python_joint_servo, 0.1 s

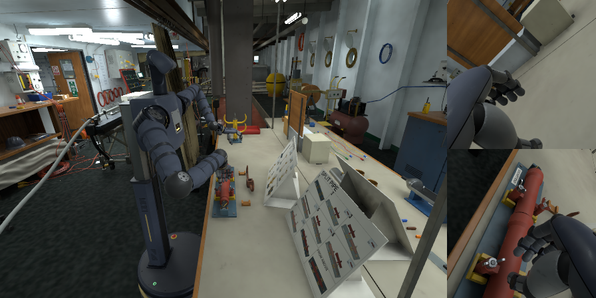R joints 48 48 -78 123 68 -53 -20, 344 -63 117, 0 -1 -100, 3 100 -1, 22, tips 15 28 124, 21 65 125, 4 65 125, -12 66 121, -28 68 109. L joints -19 103 -35 127 -22 -56 123, 409 470 162, 34 24 -91, -89 -22 -39, 63, tips 15 -8 124, 20 -86 125, 4 -86 125, -12 -87 121, -27 -88 110. Torso joints 789. Base. Camera 469 -1066 708, -10 92 -37, 100 9 -3
right.servo_j([0.834, 0.836, -1.359, 2.147, 1.183, -0.927, -0.347])
right.gripper.move(0.022)
right.move_thumb(0.015, 0.028, 0.124)
right.move_index(0.021, 0.065, 0.125)
right.move_middle(0.004, 0.065, 0.125)
right.move_ring(-0.012, 0.066, 0.121)
right.move_little(-0.028, 0.068, 0.109)
left.servo_j([-0.338, 1.797, -0.606, 2.225, -0.379, -0.981, 2.147])
left.gripper.move(0.063)
left.move_thumb(0.015, -0.008, 0.124)
left.move_index(0.020, -0.086, 0.125)
left.move_middle(0.004, -0.086, 0.125)
left.move_ring(-0.012, -0.087, 0.121)
left.move_little(-0.027, -0.088, 0.110)
torso.move(0.789)
base.move(0.000, 0.000, 0.000)

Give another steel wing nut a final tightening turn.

right.servo_j([0.883, 0.814, -1.391, 2.099, 1.372, -0.976, -0.645])
right.move_thumb(0.015, 0.029, 0.124)
left.servo_j([-0.338, 1.798, -0.607, 2.225, -0.379, -0.981, 2.148])
left.gripper.move(0.064)
left.move_thumb(0.015, -0.007, 0.124)
left.move_middle(0.004, -0.086, 0.126)
left.move_ring(-0.012, -0.087, 0.122)
left.move_little(-0.028, -0.091, 0.108)
